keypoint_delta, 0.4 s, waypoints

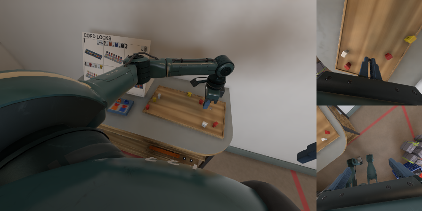R 336 249 51, 0 100 0, 77 0 -64, 110. L 228 445 401, 0 100 0, 28 0 96, 8. Base. Head 40 48. Camera 1281, 0 74 67, 100 0 0

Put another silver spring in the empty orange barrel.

L355474524499500492503500506
